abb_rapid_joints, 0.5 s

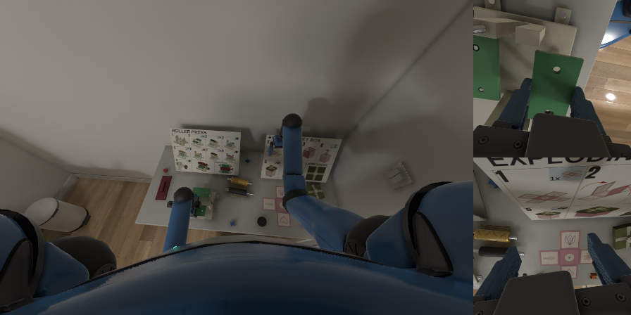R joints 6 22 92 0 -113 -6, 554 -263 255, 0 0 -100, 0 -100 0, 94. L joints -4 -17 108 0 -91 -95, 323 202 94, -1 0 -100, -99 15 1, 55. Torso joints 845. Base. Camera 100 -4 956, 53 -3 -85, -6 -100 0
T_ROB_R: MoveAbsJ [5.7,22.0,91.5,0.0,-113.5,-5.7], vmax, fine, tool0;
T_ROB_R: g_MoveTo 94.0;
T_ROB_L: MoveAbsJ [-3.5,-17.5,108.0,-0.2,-90.8,-95.1], vmax, fine, tool0;
T_ROB_L: g_MoveTo 54.8;
Set_torso [845.0];
Set_base [0.0,0.0,0.0];

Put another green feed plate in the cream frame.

T_ROB_L: MoveAbsJ [-3.6,-17.4,106.0,-0.2,-88.7,-95.0], vmax, fine, tool0;
T_ROB_L: g_MoveTo 44.9;
Set_base [0.2,-0.1,0.0];
